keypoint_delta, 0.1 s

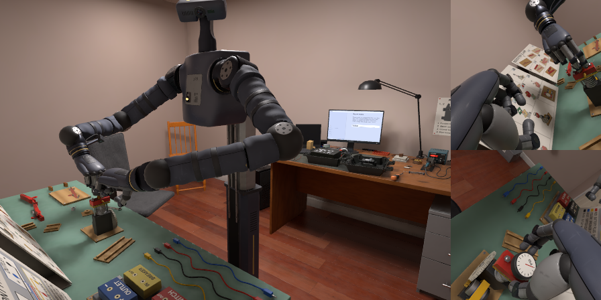R -460 367 938, -1 100 0, 85 1 -52, 47, tips 15 16 125, 24 78 125, 6 78 125, -10 40 65, -21 39 59. L -332 310 736, -51 82 25, 74 57 -36, 11, tips 18 -28 106, 18 -66 108, 7 -43 75, -10 -40 66, -21 -39 60. Base. Camera 1383, 0 23 97, 100 2 0

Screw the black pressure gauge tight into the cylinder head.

R500499499501501469501500532t500506500i500495500m500495500r499500501l500500500 L500500499497498502504503499t500500500i500501500m500500499r500500500l500500500 B500500500
